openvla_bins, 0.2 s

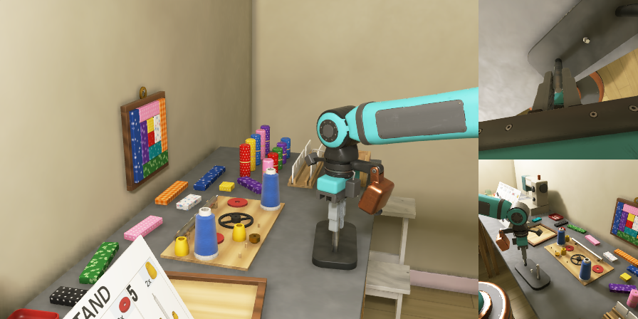R 218 145 1124, 1 95 31, 63 -24 74, 13. Base. Camera 572, 0 -95 -31

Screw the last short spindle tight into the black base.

128 128 128 128 127 128 0 128 128 128
